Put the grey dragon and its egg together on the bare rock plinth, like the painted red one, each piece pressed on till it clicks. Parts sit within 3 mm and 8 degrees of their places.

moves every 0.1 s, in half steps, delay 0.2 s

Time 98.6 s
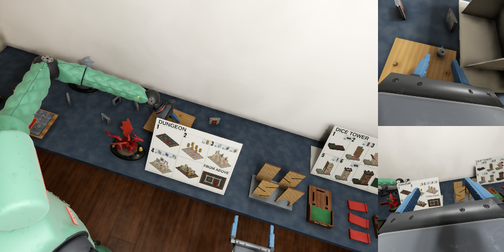C554 R591744333524507597597496476110e523820199 L530832487567569473463500407052e372756498

L538538482500496500500
L542542484
L534534487500498500500
L521520491
L507508496
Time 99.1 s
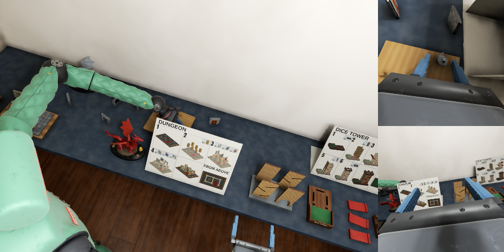C554 R592744333524507597597496476110e523820199 L540842484567570474465500406052e383761497

hold
hold
L499496498500500500460
L499498498500500500460
L497498499500500500460
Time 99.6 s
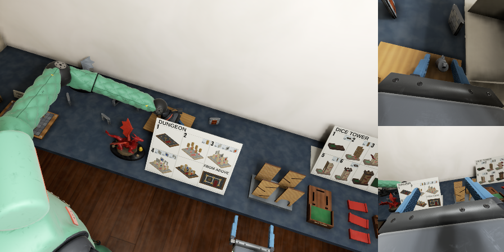C554 R591744333524507597597496476110e523820199 L541843483567570475465500406052e385762497

L497496499500500500460
L497496499500500500479
hold
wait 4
L497494499496500498500
L497492499493502497500
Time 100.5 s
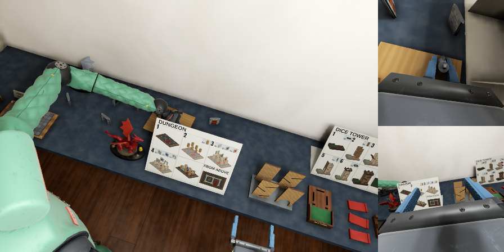C554 R591744333524507597597496476110e523820199 L541844483567570475465500406021e385762497

L497486499
L497482499
L498482501
L498482501
L497488499
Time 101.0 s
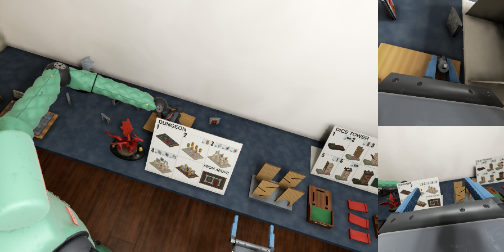C554 R591744333524507597597496476110e523820199 L541841483568568472464497407021e384762496

hold
hold
hold
hold
L501478502500498500500
L503458505
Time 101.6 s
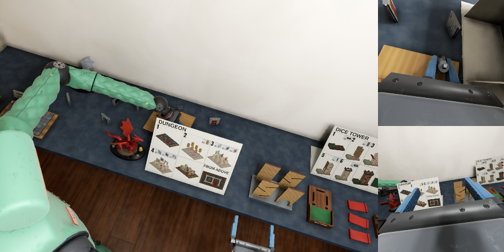C554 R591744333524507597597496476110e523820199 L541840483568568472464497407021e384762497

L499432513500498500500e504468507
L488414522e487458509
L467410534500498500500
L446416541500496500500
L432428545
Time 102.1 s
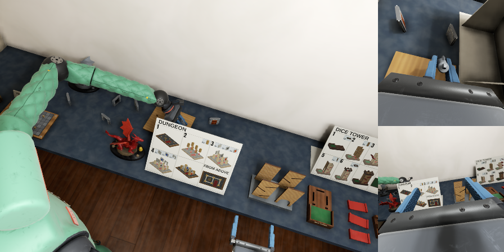C554 R591744333524507597597496476110e523820199 L541827486568568473466497406021e381754498

L424436548497498499500
L421446550497498499500
L415452552500498500500e427480496
L412458549500498500500
L408462549500496500500
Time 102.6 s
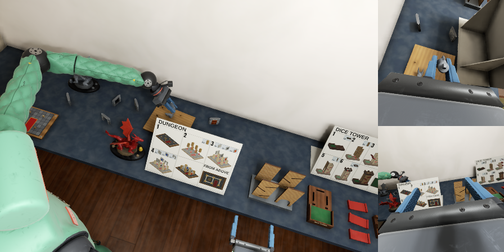C554 R591744333524507597597496476110e523820199 L523808499569568475469496405021e361747499

L408466549
L408470549500498500500
L403474550498498501500e433492482
L407478548498498501500e440490482
L407480548500498500500e438494479
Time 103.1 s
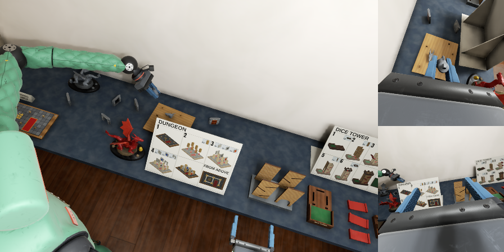C554 R591744333524507597597496476110e523820199 L496798514570568477472497404021e334742494

L406484546500498500500e440494478
L405486544500498500500
L406488546500498500500
L402490548500496500500
L403492545
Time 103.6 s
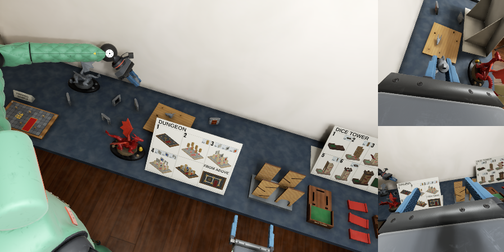C554 R591744333524507597597496476110e523820199 L473794526570568478473497404021e319740488

L400496545500498500500
L403498543498498501500
L405500544498496501500
L406504543
L401508542500498500500e467490479
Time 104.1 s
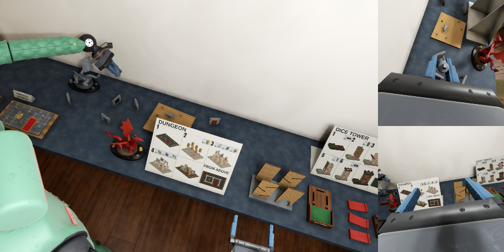C554 R591744333524507597597495476110e524820199 L443794540571568480476496403021e301738478

L404510540500498500500
L404514540500496500500
L405522537
L405526537500498500500
L408532535500496500500
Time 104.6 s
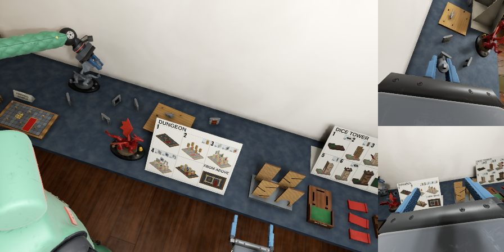C554 R591744333524507597597495476110e524820199 L420797551571568481479495402021e293736473

L410542531
L414550526501498502500
L424562519501496502500
L438566512
L462556504500498500500
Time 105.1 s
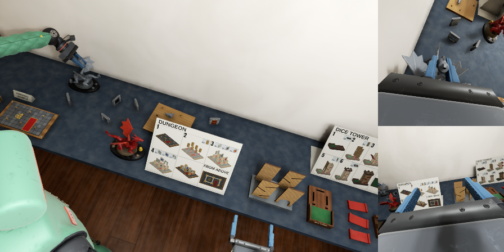C554 R591744333524507597597495476110e524820199 L392810561572568483481495402021e287737468

L483540499
L493520497
L498504497
hold
hold
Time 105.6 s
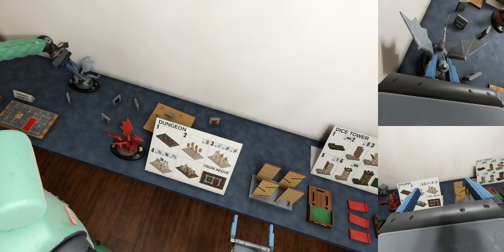C554 R591744333524507597597496476110e524820199 L385822562572568484483495402021e287738468

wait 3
L502496496
L504494495
hold
hold
L499496496
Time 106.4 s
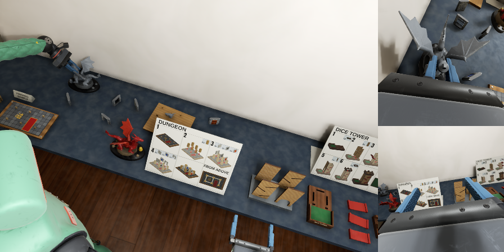C554 R591744333524507597597495476110e524820199 L385822562572568484483495402021e287738468

hold
L497498499
L487504506
L482510509
L487512506
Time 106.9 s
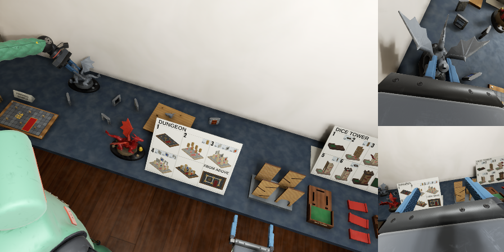C554 R591744333524507597597496476110e524820199 L384823563572568484483495402021e288738469

L494514502501498502500
L499514498
L501510497
hold
L501500497502500499500
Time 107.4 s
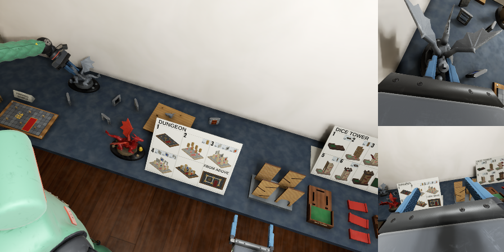C554 R591744333524507597597495476110e524820199 L382827564572568485484495401021e288739469

hold
hold
hold
L501500497
L501508497
L501512497
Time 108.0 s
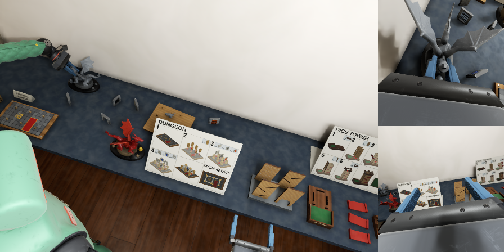C554 R591744333524507597597495476110e524820199 L382828564572568485484496401021e289740469

L499518498
hold
hold
L501504497
L501494497
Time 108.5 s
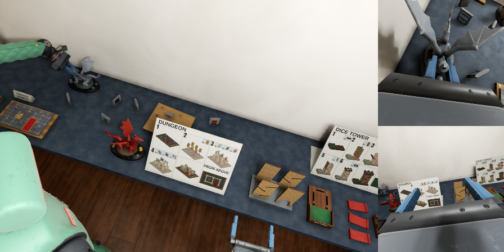C554 R591744333524507597597496476110e524820199 L382828564573567485484496401021e289740470

L501486497
L501482497
L501480497
hold
hold
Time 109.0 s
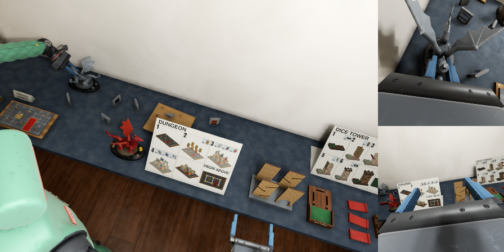C554 R591744334524507597597495476110e524820199 L383828564572568485483495402021e289740469

hold
hold
hold
L498500497
L498506497500500500516
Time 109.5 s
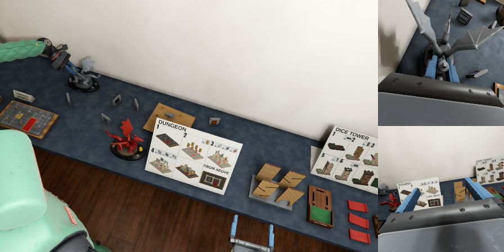C554 R591744333524507597597495476110e523820199 L383827564572568485484496401021e288739469

L501504497
hold
hold
hold
hold
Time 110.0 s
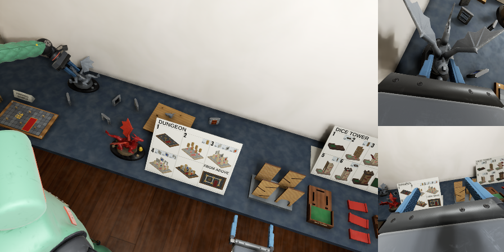C554 R591744333524507597597496476110e524820199 L383828564572568485484496401037e289740470

hold
hold
hold
L487484499
L475470502
L472446504500502500500
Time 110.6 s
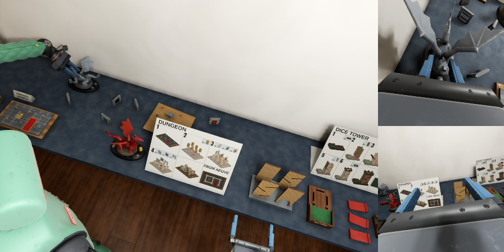C554 R591744333524507597597496476110e524820199 L381827564572568485484495401037e288740469

L480422506502504499515
L502408499502504499500
L533410488500504500500
L563424479500504500500
L579440471501506502500
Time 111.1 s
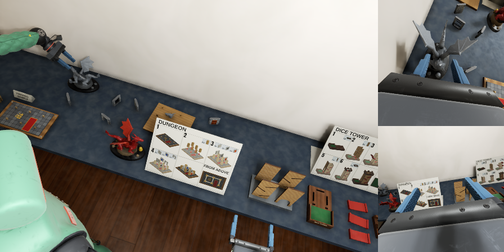C554 R591744333524507597597495476110e523820199 L380808565571568484481496402052e284736466

L590456466
L595468466502504499500e524504522
L597478465502504499500e529504526
L600482462500504500500e534504530
L597488462500504500500
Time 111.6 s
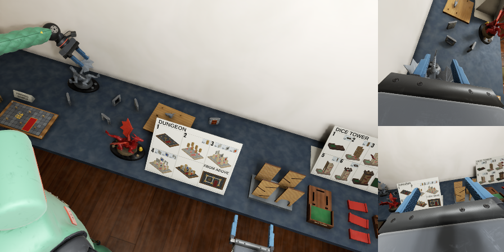C554 R591744333524507597597496476110e524820199 L402798557570569482477497403052e287736468

L600490462
L600496462502504499500
L599500461
L597504462502504499500
L595506463
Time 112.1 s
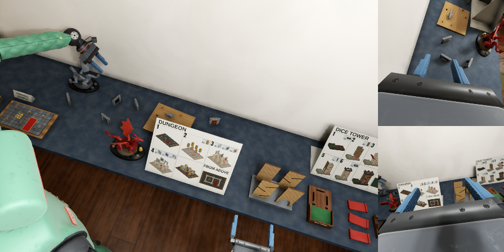C554 R591744333524507597597496476110e524820199 L429797548570569479474498404052e297737476

L595510463500502500500e563510537
L599512461501504502500
L597514462
L595520463502502499500
L593524462502504499500
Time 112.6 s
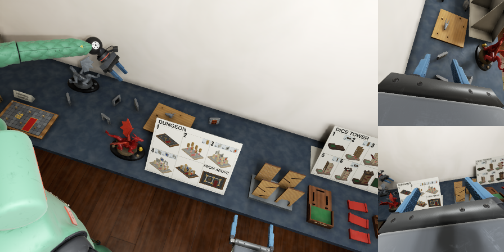C554 R591744333524507597597496476110e524820199 L459801537568569477471498404052e314741486

L594526461
L591528463500502500500e579516529
L591534463502504499500e583518527
L589538465502504499500e586522524
L587546464
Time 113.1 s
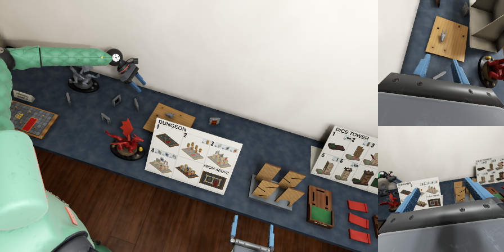C554 R591744333524507597597496476110e523820199 L485810528568569476467499406052e333746493

L580550466503502501500
L579554467503504501500
L571560469502504499500
L559564473
L542550479500502500500
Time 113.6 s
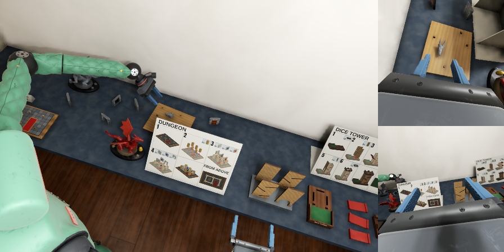C554 R591744333524507597597496476110e523820199 L507825519567570474464500407052e353754497

L526534485
L512514492
hold
hold
L497498499
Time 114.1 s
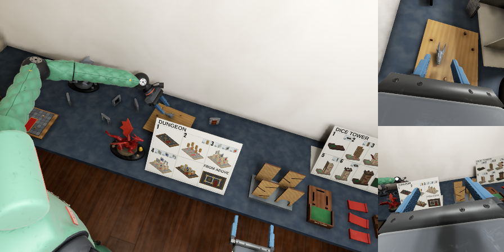C554 R591744333524507597597496476110e523820199 L514833516567570473463499407052e360759497

hold
hold
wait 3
L494498502e511496502
Le507500500
hold
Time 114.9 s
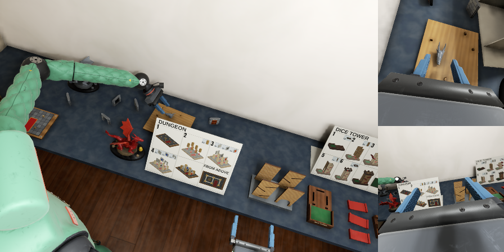C554 R591744333524507597597496476110e523820199 L514834516567570473463500407052e361759497

hold
hold
L509508496
L521518491
L530530487502502499500
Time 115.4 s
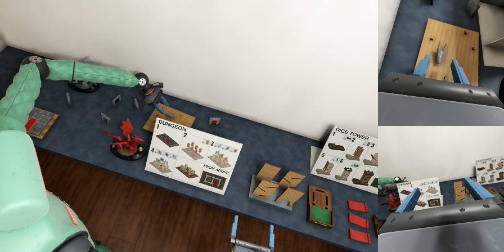C554 R591744333524507597597496476110e523820199 L514834516567570473463500407052e361758497

L533534488
L527528487
L518516491
L508508494
hold
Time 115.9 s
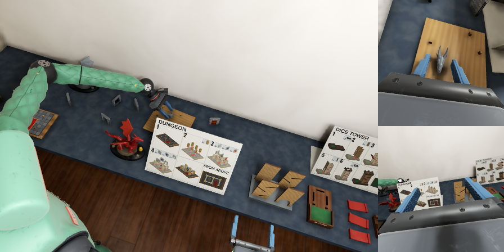C554 R592744333524507597597496476110e523820199 L522842513567570473462500407052e369763496

hold
L496496501500500500460
L497496499500500500460
L497496499500500500460
L497498499500500500478
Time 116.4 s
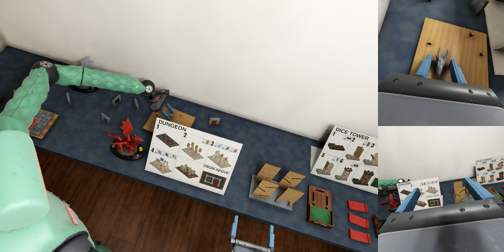C554 R591744333524507597597496476110e523820199 L522843513567570473462500407033e370764496

hold
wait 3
L497482499
L492464503
L466450513500498500500
L436446523499496498500e446472502
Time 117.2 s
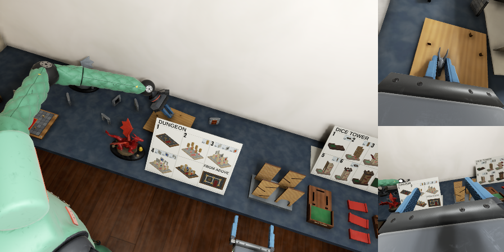C554 R591744333524507597597496476110e523820199 L522842513567570473462500407019e369763497

L416450532499496498500e432472499
L406454536500496500500
L405460537500496500500
L403462538500496500500
L400466538
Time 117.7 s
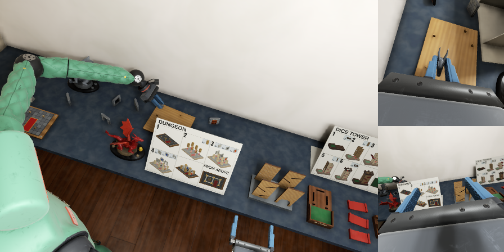C554 R591744333524507597597496476110e523820199 L503828521568570476466501406019e347754496

L398466539499496498500
L400468538499496498500e436480483
L403468538500496500500
L401468539
L401472535500498500500
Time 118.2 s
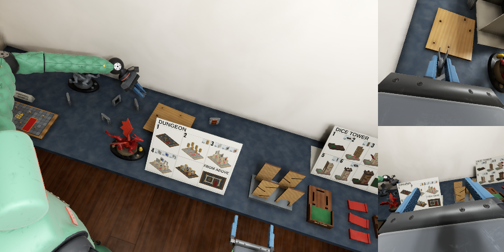C554 R591744333524507597597496476110e523820199 L476819532569569478470501405019e325748490

L400470538500496500500
L400472538500496500500
L400472538500496500500
L400474538
L398474539500496500500
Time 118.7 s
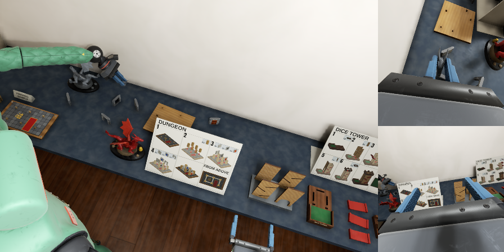C554 R591744333524507597597496476110e523820199 L451813541570569481473501404019e310744483

L398474539
L400476538500496500500
L398476539500496500500
L399478536500496500500
L398478539500496500500
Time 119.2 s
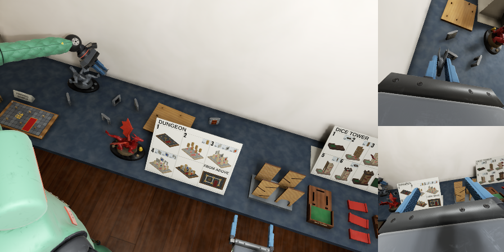C554 R591744333524507597597495476110e523820199 L420806554571569483476501403019e294739474

L400480538500496500500
L398484539500496500500
L399490536500496500500
L410498534501496502500
L438512522501496502500
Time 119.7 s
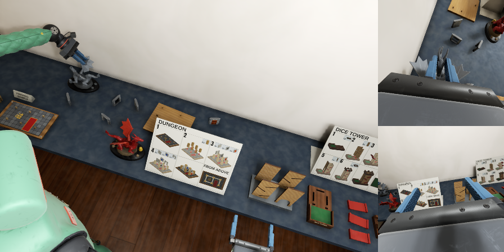C554 R591744333524507597597496476110e524820199 L392802565572568486480500402019e286736468

L466522511500496500500
L491516501500498500500
hold
L501496497
hold
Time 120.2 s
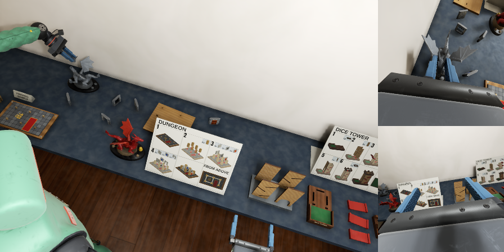C554 R591744333524507597597496476110e524820199 L381806569572569488483500402019e286736467

hold
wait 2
L504496495
hold
L502494496
hold
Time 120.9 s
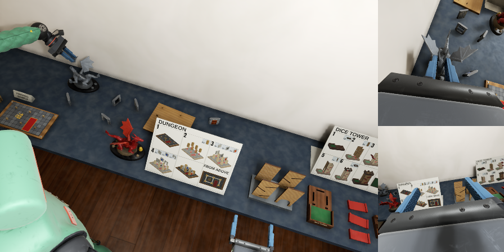C554 R591744333524507597597495476110e524820199 L381806569572569488483500402019e286736467

hold
L489504491
L481510482
L477514479
L481516482
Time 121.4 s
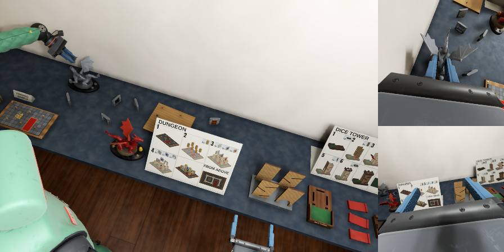C554 R591744333524507597597496476110e524820199 L379808568572569488483501401019e284735466

L489516488502502499500
L498514494
L501514497500500500500
L499510498
L499510498
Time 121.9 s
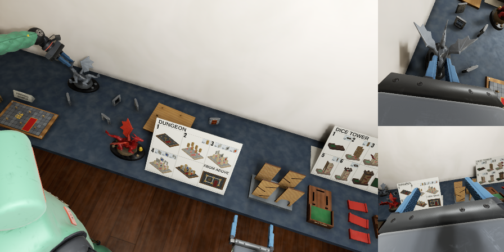C554 R591744333524507597597496476110e524820199 L377812565572568488482501402019e283735465

hold
hold
hold
hold
L498498497
L498490497
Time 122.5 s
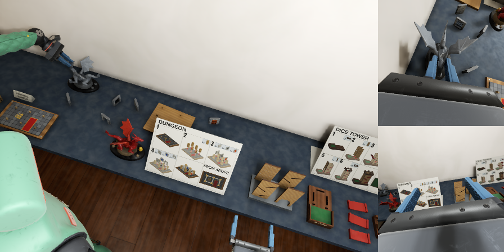C554 R591744333524507597597496476110e524820199 L377812565573567488482501402019e283735465

L498492497
L498496494501500502500
L498504494
L499510496
hold
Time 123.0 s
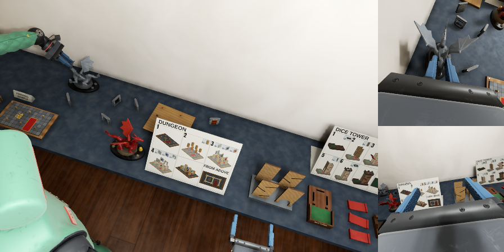C554 R591744333524507597597495476110e524820199 L376812565572569488482501402019e282735464

hold
hold
hold
hold
L501500494
L501490494499498503500
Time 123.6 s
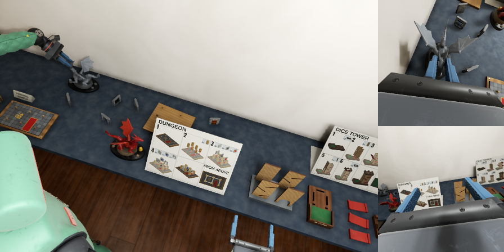C554 R591744333524507597597496476110e524820199 L376812565572568488483501402019e283735465

L502492496500498500500
L499496496
L501500497
hold
hold
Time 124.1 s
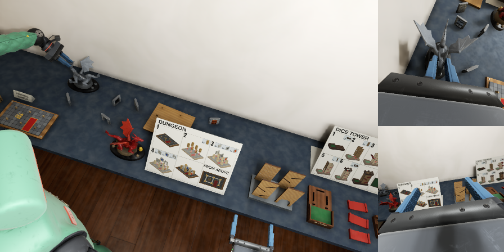C554 R591744333524507597597495476110e524820199 L376812565572569489483501401019e282735464

L503496498
L502496496
L501496494
hold
L497496495
hold
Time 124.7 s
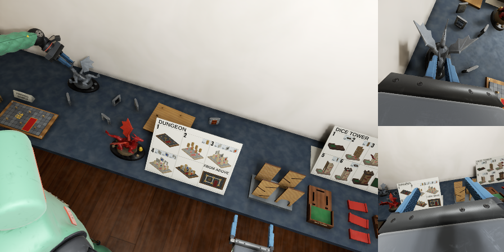C554 R591744333524507597597496476110e524820199 L376812565572568489483501401019e282735464

L497496499
hold
L500496500
L502496499
L502496499
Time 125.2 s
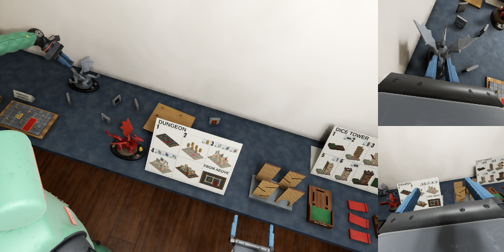C554 R591744333524507597597496476110e524820199 L376812565572568489483501401019e282735464

L502498496
L502502496
L501504497
L501506497
hold
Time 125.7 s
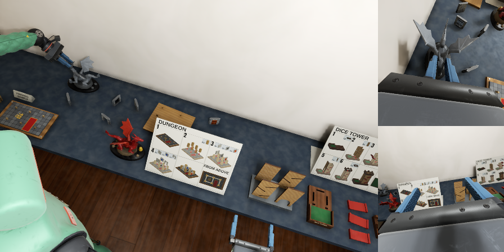C554 R591744333524507597597496476110e524820199 L376813565572568488483501401019e282735464

hold
hold
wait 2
L501504497
L501510497
L501518497
